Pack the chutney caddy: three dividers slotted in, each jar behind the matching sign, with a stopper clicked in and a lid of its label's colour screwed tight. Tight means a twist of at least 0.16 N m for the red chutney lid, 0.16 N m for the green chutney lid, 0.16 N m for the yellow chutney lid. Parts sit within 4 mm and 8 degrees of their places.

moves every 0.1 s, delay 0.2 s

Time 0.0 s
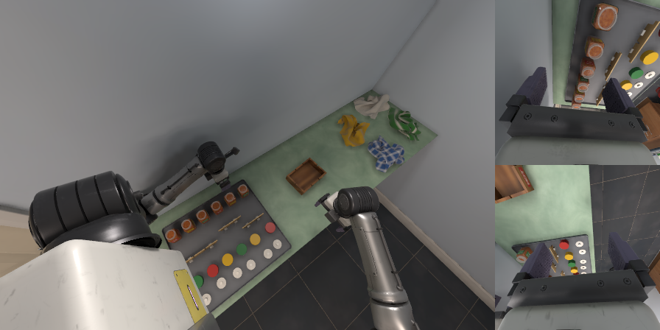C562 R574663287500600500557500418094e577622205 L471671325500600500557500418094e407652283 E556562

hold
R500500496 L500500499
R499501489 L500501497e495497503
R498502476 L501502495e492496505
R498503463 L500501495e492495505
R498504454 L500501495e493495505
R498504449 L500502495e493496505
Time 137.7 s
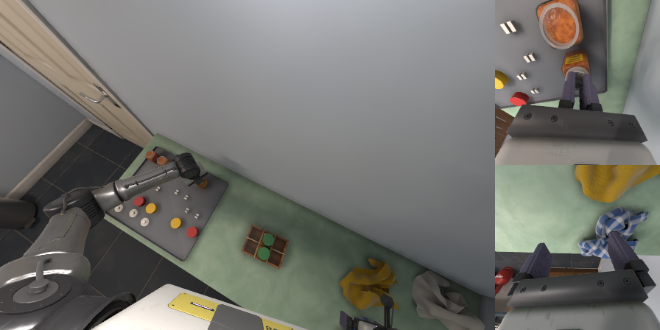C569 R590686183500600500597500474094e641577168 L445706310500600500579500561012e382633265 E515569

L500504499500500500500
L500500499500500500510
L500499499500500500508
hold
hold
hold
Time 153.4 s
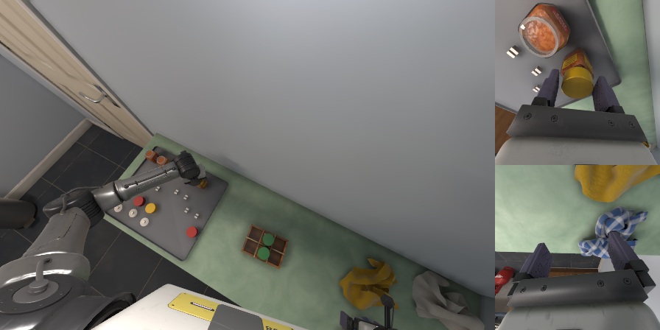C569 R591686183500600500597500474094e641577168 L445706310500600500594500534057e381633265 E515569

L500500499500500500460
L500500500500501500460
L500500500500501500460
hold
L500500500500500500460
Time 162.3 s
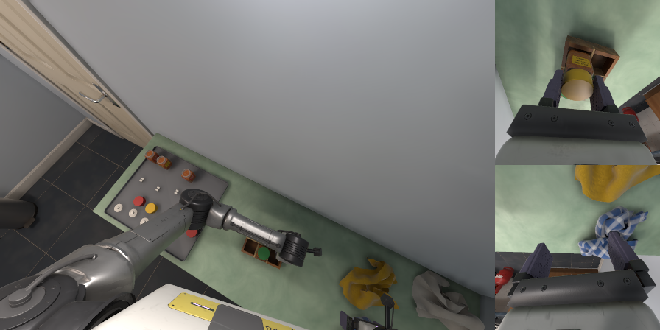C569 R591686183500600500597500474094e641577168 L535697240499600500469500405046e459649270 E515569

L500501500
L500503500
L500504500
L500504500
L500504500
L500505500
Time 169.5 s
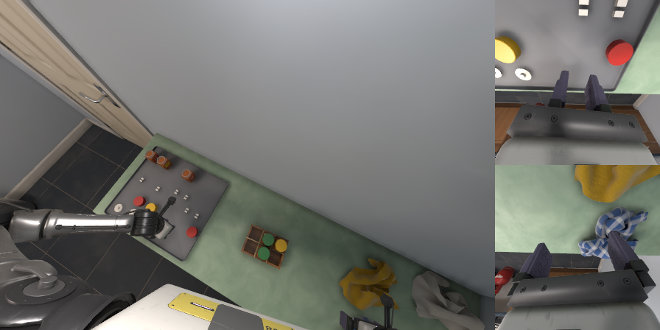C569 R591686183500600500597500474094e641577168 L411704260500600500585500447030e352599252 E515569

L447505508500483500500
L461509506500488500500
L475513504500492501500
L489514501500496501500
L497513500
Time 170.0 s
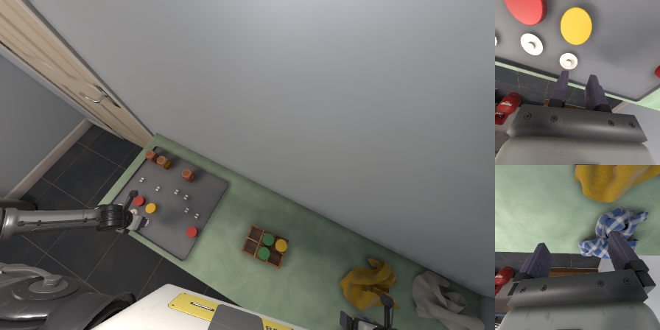C569 R590686183500600500597500474094e641577168 L383708264500600500597500475030e349589250 E515569

L500509500
L500504500
L500501500
L500501500
hold
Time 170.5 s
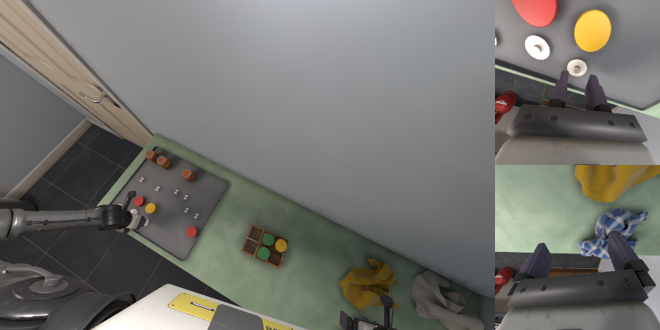C569 R591686183500600500597500474094e641577168 L382713264500600500597500477030e350593250 E515569

hold
hold
L500504500
L500510500
L500515500500500499500
L500518500
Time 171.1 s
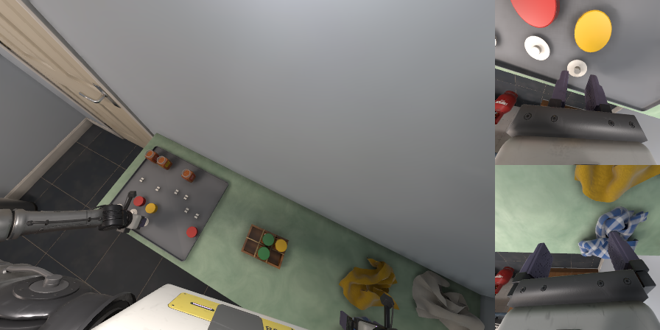C569 R591686183500600500597500474094e641577168 L382713264499600500597500477030e350593250 E515569

L500516500
L500511500
L499506500
hold
hold
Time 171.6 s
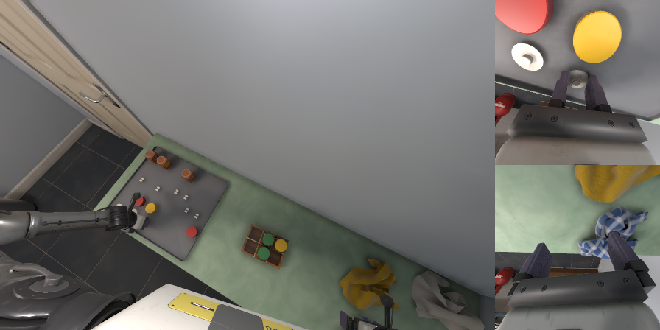C569 R591686183500600500597500474094e641577168 L382721264500600500597499477030e352600250 E515569

L500500500500500500470
hold
hold
hold
hold
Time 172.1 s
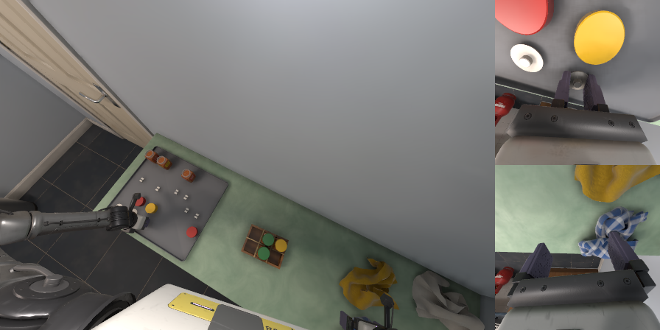C569 R591686183500600500597500474094e641577168 L381722264500600500597500477020e352601250 E515569

hold
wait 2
L500492500
L501485502501499500500
L502478512501496500500
L504475524500492500500
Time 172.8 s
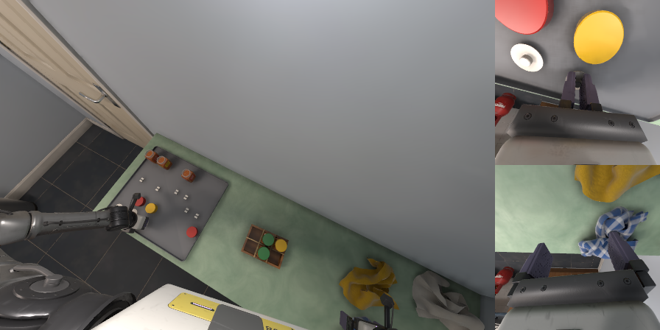C569 R591686183500600500597500474094e641577168 L382720264500600500597500477011e351598250 E515569

L507476540500486500500
L510479552500482500500
L512480558500480500500
L512480560500479500500
L512480561500479500500e509508517
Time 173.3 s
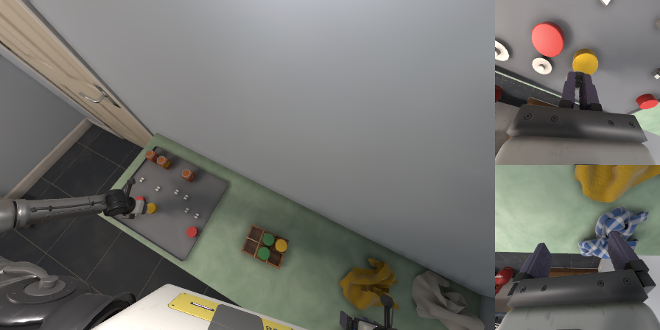C569 R591686183500600500597500474094e641577168 L384709280500600501600500497011e351593253 E515569

L512480561500479500500e512510521
L512479561500479500500
L511480559500480500500
L511482554500481501500
L509485547501484501500
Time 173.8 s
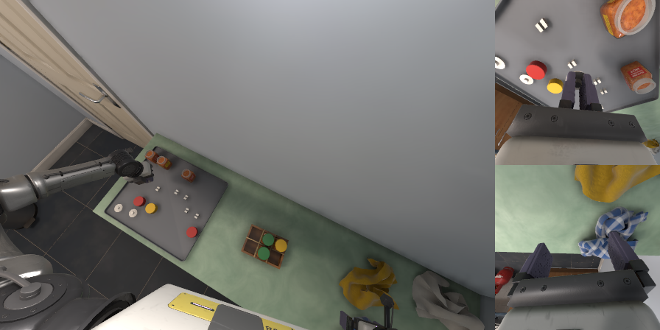C569 R591686183500600500597500474094e641577168 L391698313500600500593500536011e356598262 E515569

L507495533501489500500
L504505520500493500500
L502511509500496500500
L500512503
L499508500
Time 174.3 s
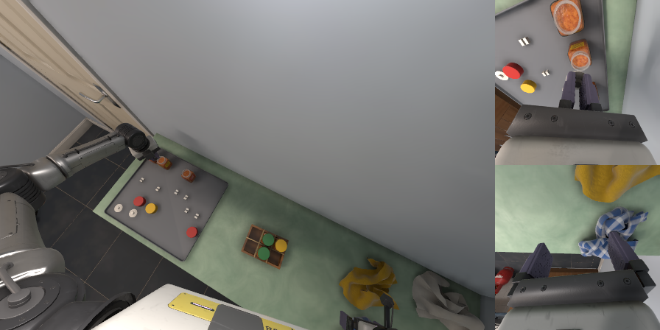C569 R591686183500600500597500474094e641577168 L396693335500600500580500559011e366607272 E515569

L500504499
hold
L500501500
hold
hold
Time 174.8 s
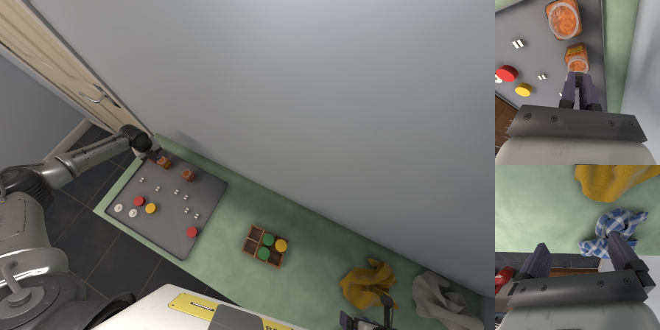C569 R591686183500600500597500474094e641577168 L396696336500600500580500560011e366608272 E515569

hold
L500507500
L500514500
L500517500
L500516501
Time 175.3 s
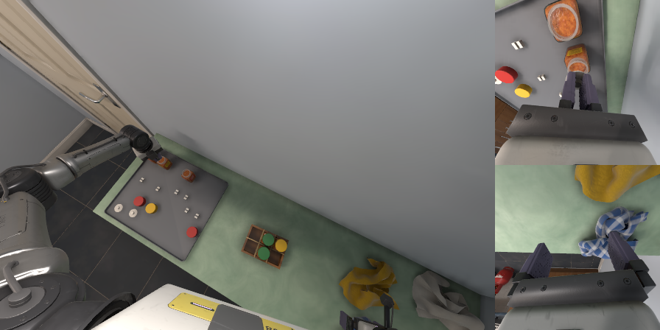C569 R591686183500600500597500474094e641577168 L395699336500600500580500560011e367609272 E515569

L500513501
L500511500
L500510500
L500511499
hold
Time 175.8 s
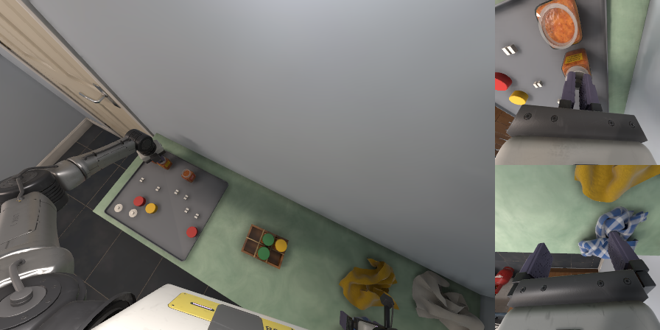C569 R591686183500600500597500474094e641577168 L395705336500600500580500560011e370613273 E515569

L500510498
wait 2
L500504498
L500500498500500501510
L500499498500500500509
hold
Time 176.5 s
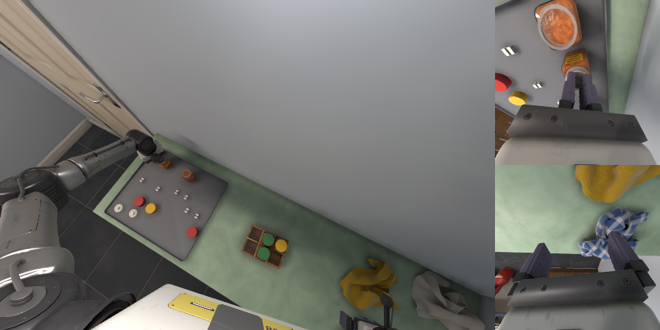C569 R591686183500600500597500474094e641577168 L395705336500600500580500560012e371614273 E515569

hold
L500499501
hold
hold
hold
hold
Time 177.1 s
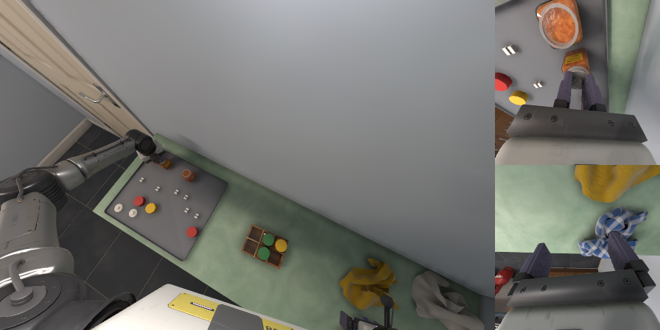C569 R591686183500600500597500474094e641577168 L395705336500600500580500560021e370613273 E515569

hold
L500494500
L500487498
L498485491500497500500
L497488480500493500500
L495494465500488500500
L493499453500483500500e477478479
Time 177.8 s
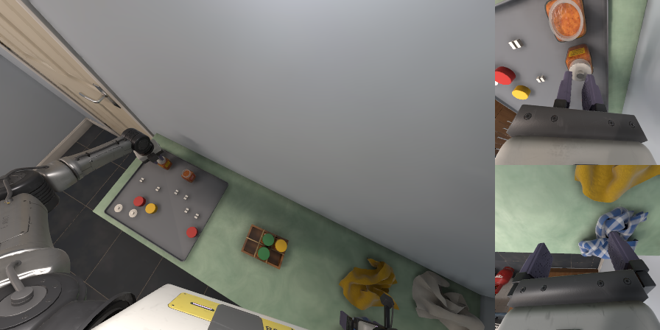C569 R591686183500600500597500474094e641577168 L395700333500600500578500562021e367610271 E515569

L492503445500480500500
L491505441499479500539
L491508438499478500500
L492509439500478500500
L493509445500480499500
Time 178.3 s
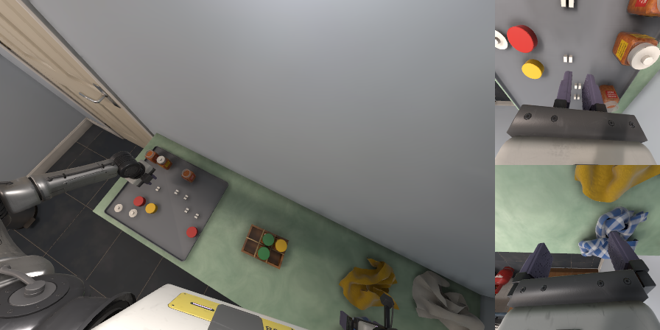C569 R591686183500600500597500474094e641577168 L391700306499600500553500585021e356599260 E515569

L493509452500483499500
L495512466500488500500
L497516480499492500500
L500516492
L500512498
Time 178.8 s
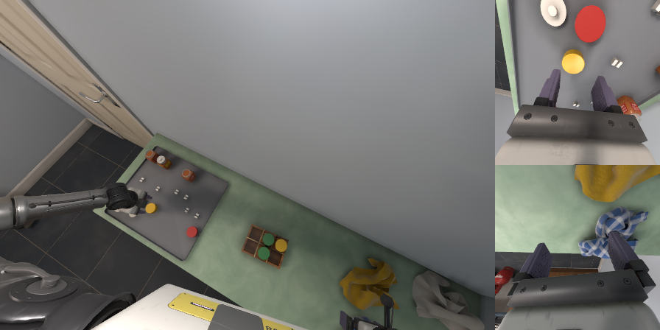C569 R591686183500600500597500474094e641577168 L387706281500600500525500597058e351593252 E515569

L500507500
L500503500
hold
L500501500
hold
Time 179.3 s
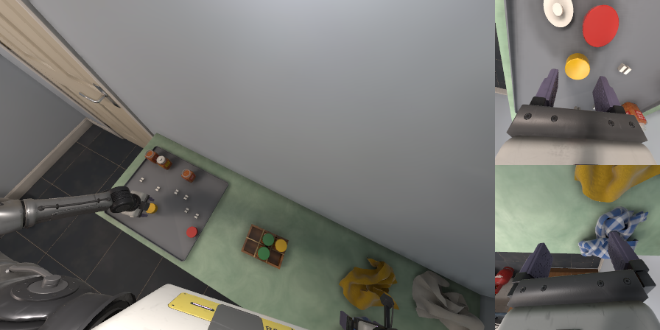C569 R591686183500600500597500474094e641577168 L387711280500600500523500597060e352597252 E515569

hold
hold
L499506501
L499513501
L500518500
L500520499
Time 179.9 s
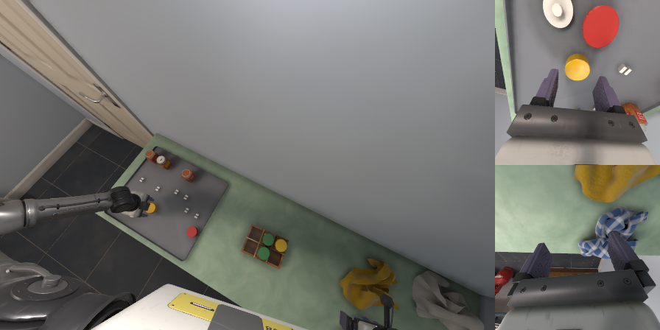C569 R591686183500600500597500474094e641577168 L387712280500600500523500597060e352598252 E515569

L500518500501500500500
L500514500
L499507500
hold
L500500500
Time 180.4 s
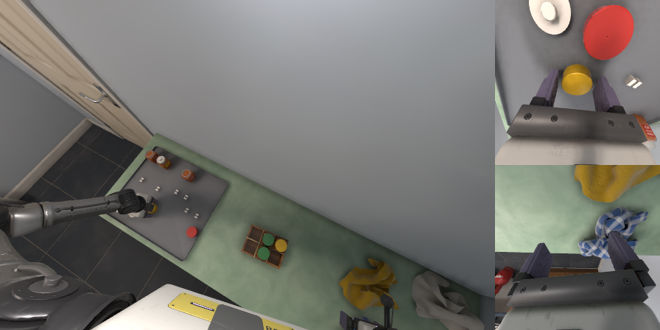C569 R591686183500600500597500474094e641577168 L387721280500600500523500597060e355606251 E515569

L500500500500500500460
L501500500500500500460
L500500500500500500460
hold
L500500500500500500460
L500500500500500500460
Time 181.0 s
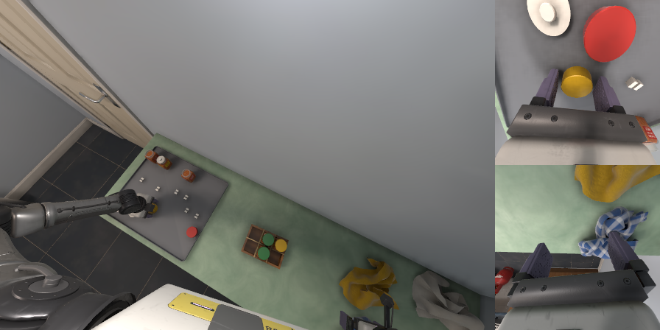C569 R591686183500600500597500474094e641577168 L387722280500600500523500597058e355606251 E515569

L500500500500500500490
L500500500500500500490
L500500500500500500490
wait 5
L500493500
L500485502500499500500
L501476512499496500500
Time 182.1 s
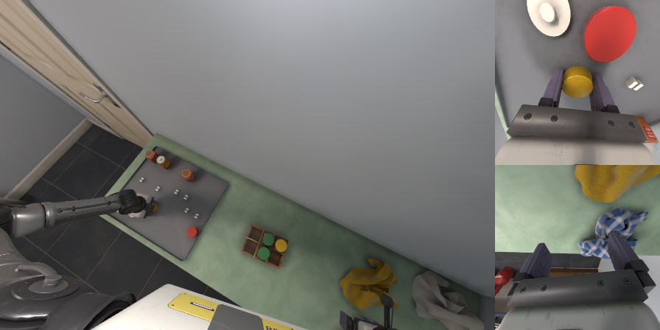C569 R591686183500600500597500474094e641577168 L387722280500600500523500597046e355606251 E515569

L503471525499492500500
L506470540500488500500
L508472551500485500500e504496515
L509472557500483500500
L509471559500482500500
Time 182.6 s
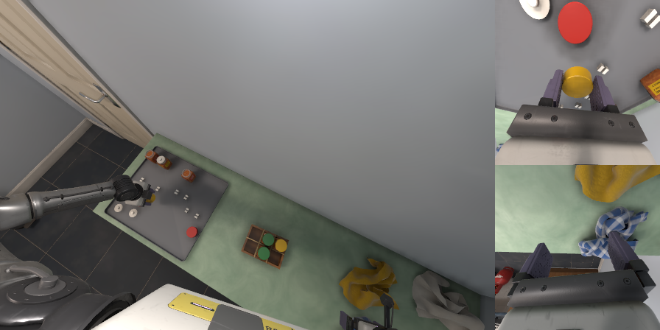C569 R591686183500600500597500474094e641577168 L389706296500600500506500600046e354599256 E515569

L508472557500482500500
L508472556500482500500
L508475552500484500500
L507479544500486501500
L505490531501490501500
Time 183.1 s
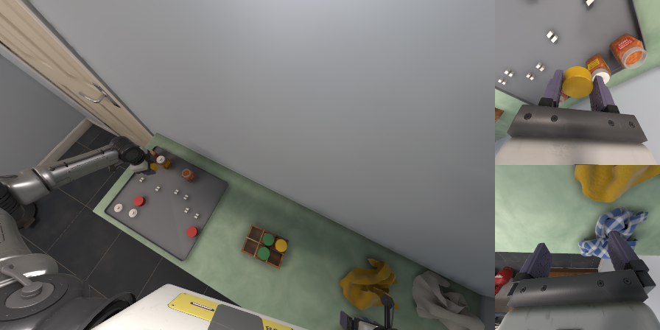C569 R591686183500600500597500474094e641577168 L394692324500600499476501597046e358602263 E515569

L503502520501494500500
L501510509
L501511502
L500508499
L500505500
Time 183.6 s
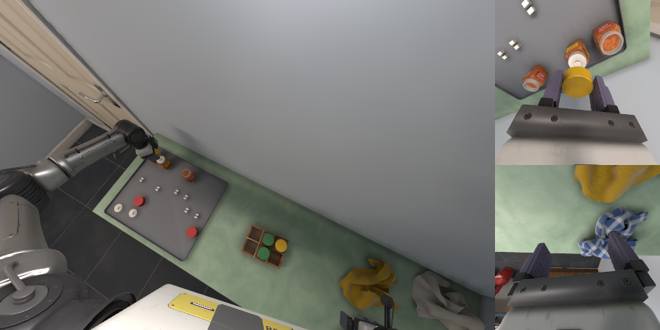C569 R591686183500600500597500474094e641577168 L396691336500600500463500593046e365607270 E515569

hold
L500501500
hold
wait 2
L499505500
L499511499
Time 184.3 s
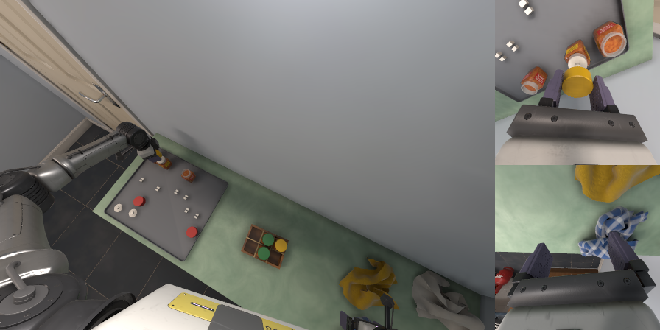C569 R591686183500600500597500474094e641577168 L396693336500600500463500593046e366609270 E515569

L499517499
L499520500e508508504
L500519500
L500514500
L500510500
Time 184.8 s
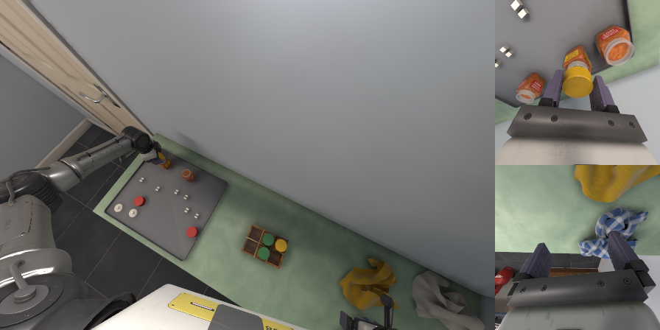C569 R591686183500600500597500474094e641577168 L395701336500600500463500593046e368612271 E515569

L499507500
hold
hold
L500501500
hold
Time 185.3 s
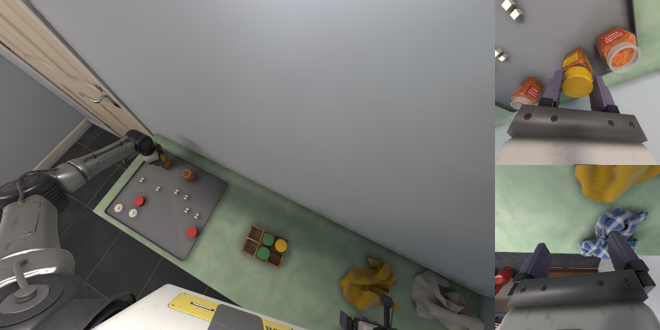C569 R591686183500600500597500474094e641577168 L395705336500600500463500593046e370615271 E515569

L500501500500501500500
L500502500500510500500
L500503500500522500500
L501504500500534500500
L501504500500541500500
L501504499500545500500
L501504499500546500500
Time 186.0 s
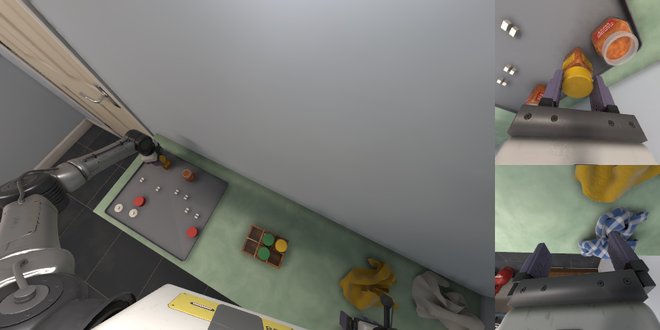C569 R590686183500600500597500474094e641577168 L395705336500600500500500600046e370614272 E515569

L501504499500546500500
L501504499500545500500
L501504499500545500500
L501505499500546500500
L501505499500546500500
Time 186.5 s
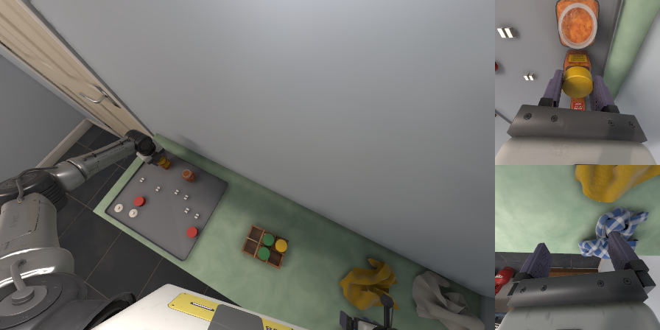C569 R590686183500600500597500474094e641577168 L395705336500600500569500573046e370614272 E515569

L501504499500546501500
L501504499500546501500
L501504499500546500500
L500504499500545500500
L500505499500545500500
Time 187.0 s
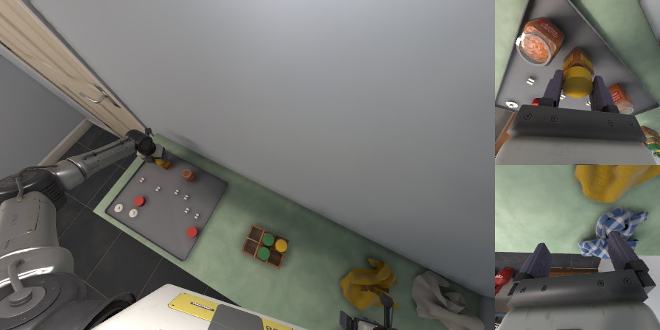C569 R590686183500600500597500474094e641577168 L395705336500600500600500496046e370613273 E515569

L500505499500546500500
L501504499500546500500
L501504499500546500500
L500504499501546500500
L500504499501546500500
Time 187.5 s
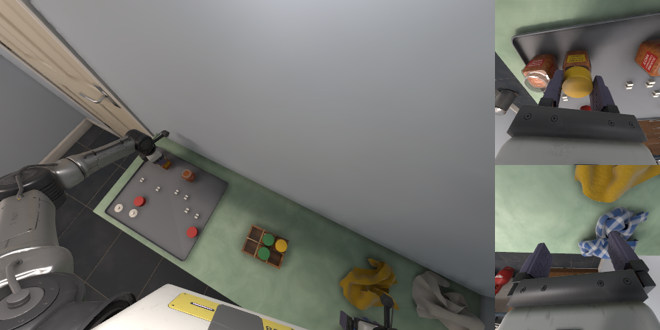C569 R591686183500600500597500474094e641577168 L395705336500600500564500423046e370612274 E515569

L500505499500546500500
L500505499500545500500
L500504499501545500500
L500504499501546500500
L500505499500546500500
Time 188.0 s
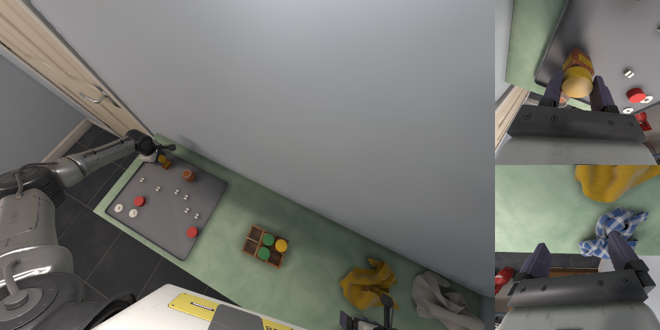C569 R591686183500600500597500474094e641577168 L395705336500600500484500401046e370611275 E515569

L500504499500546500500
L501504499500546500500
L501504499500546500500
L501504499500542500500
L500505499500534500500
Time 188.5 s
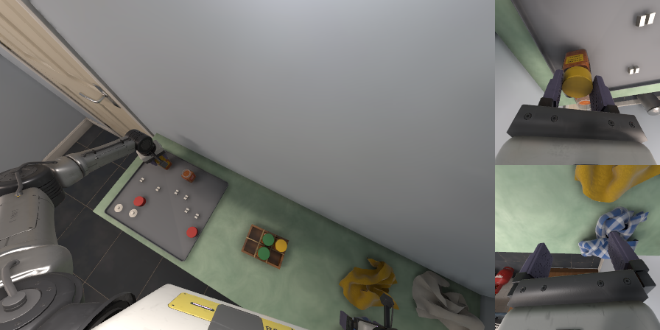C569 R590686183500600500597500474094e641577168 L395705336500600500411500454046e371610276 E515569

L501505499500524500500
L501505499500512500500
hold
hold
L500503499500500500510
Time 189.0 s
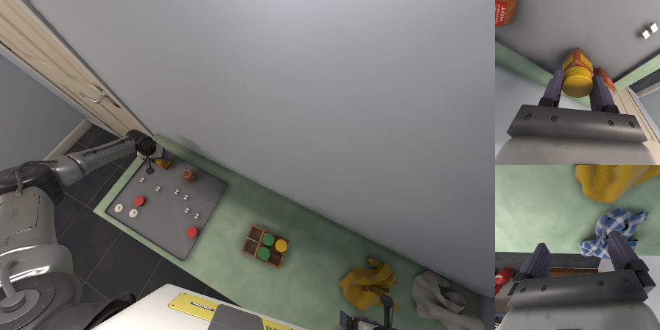C569 R590686183500600500597500474094e641577168 L395706336500600500400500496046e371610276 E515569

L500501500500500500511
hold
hold
hold
L500499500500498499500
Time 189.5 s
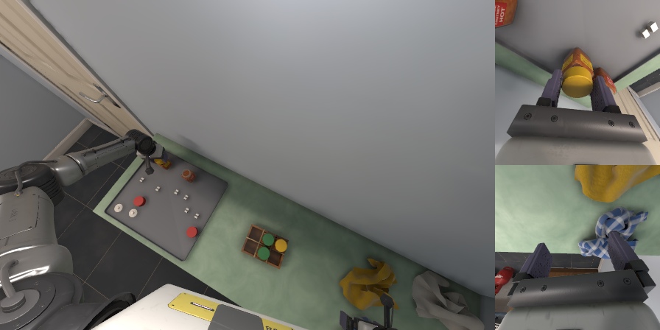C569 R591686183500600500597500474094e641577168 L395706336500600500400500497054e370610276 E515569

L500499500500490500500
L500500500500478500500
L501500500500465500500
L500500500500454500500
L500500500500450500500
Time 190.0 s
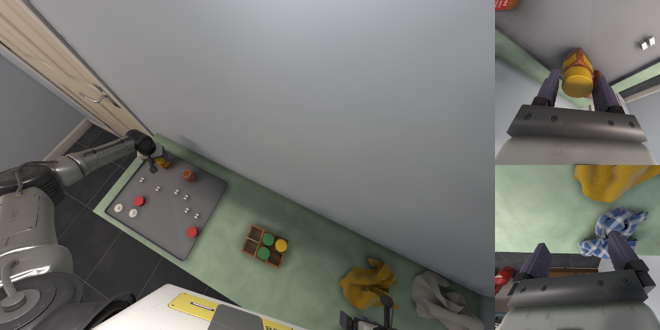C569 R591686183500600500597500474094e641577168 L395706336500600500404500474057e370610276 E515569

L500500500500449500500
L500501500500449500500e500501500
L500501500500449500500
L500499501500449500500
L500500500500449500500
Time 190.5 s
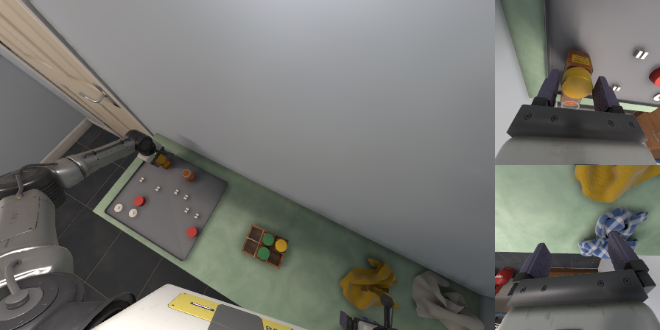C569 R591686183500600500597500474094e641577168 L395706336501600500474500404057e370612274 E515569

L500500500500449500500
L500501499500449500500
L500500500500449500500
L500500500499449500500
L500500500499449500500e501501500
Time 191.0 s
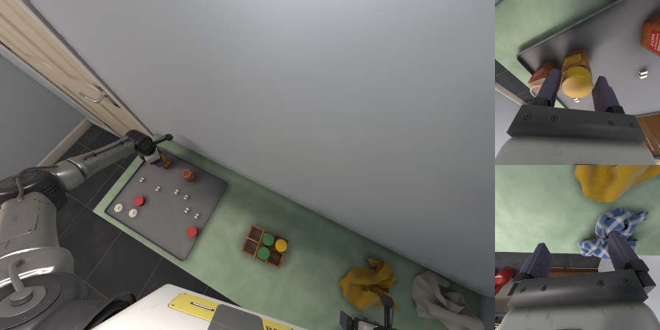C569 R591686183500600500597500474094e641577168 L395706336500600501556500417057e370613273 E515569

L500500500500449500500
L500500500500449500500
L500501500500449500500
L500500500500449500500
L500500500500449500500
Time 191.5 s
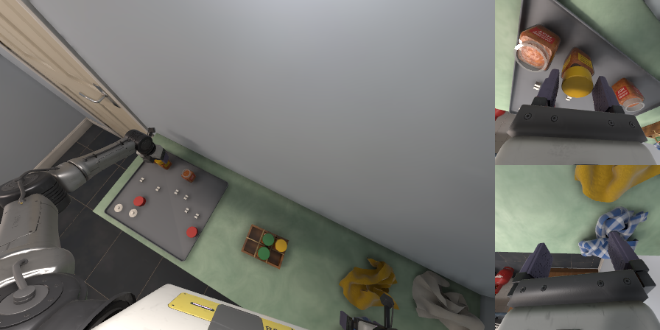C569 R591686183500600500597500474094e641577168 L395706336500600500600500508057e371615272 E515569

L500500500500449500500
L500500500500449500500e500502499
L500500500500449500500
L500500500500451500500
L500500499500460500500
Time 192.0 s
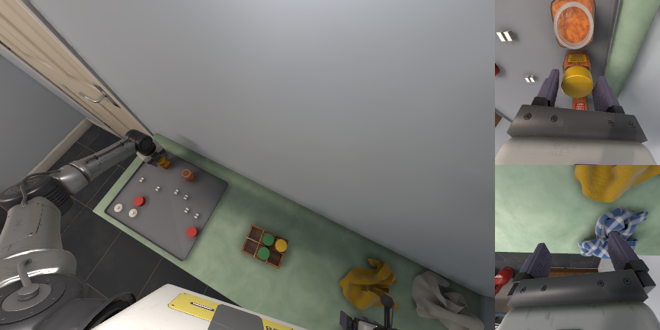C569 R591686183500600500597500474094e641577168 L395705336500600500559500581057e371617270 E515569

L500500500500471500500
L500500500500484500500
hold
hold
L500500501500500500460
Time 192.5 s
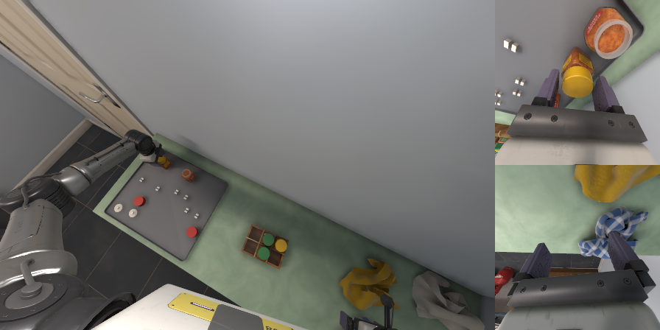C569 R591686183500600500597500474094e641577168 L395705336500600500507500600057e371619269 E515569

L500500501500500500460
L500500500500500500460
hold
L500500500500500500460
L500500500500500500490
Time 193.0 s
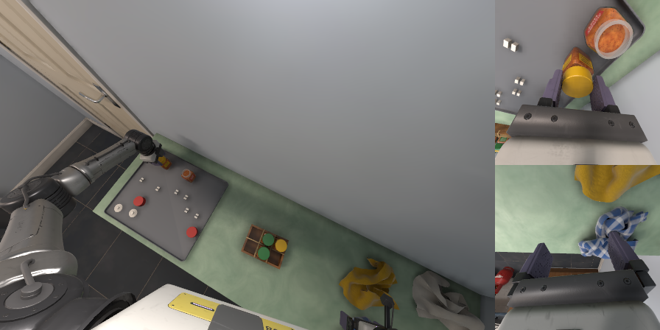C569 R591686183500600500597500474094e641577168 L395705336500600500507500600047e371619269 E515569

L500500500500500500490
L500500500500500500490
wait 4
L500502500500506500500
L500505500500516500500
L500508500500528500500
L500511499500537500500
L501513499500543500500
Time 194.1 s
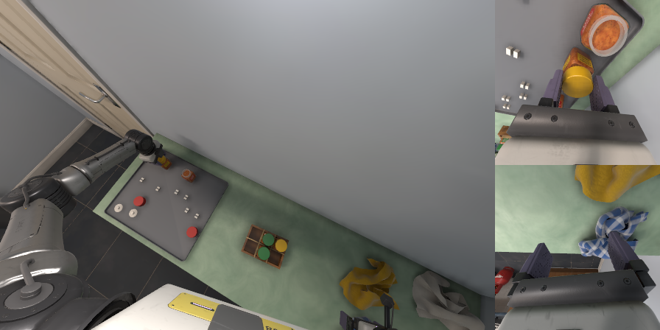C569 R590686183500600500597500474094e641577168 L395705336500600500529500596046e371618270 E515569

L501513498500545500500
L501513498500545500500
L502513497501545500500
L502513497500544500500
L502513497500545500500
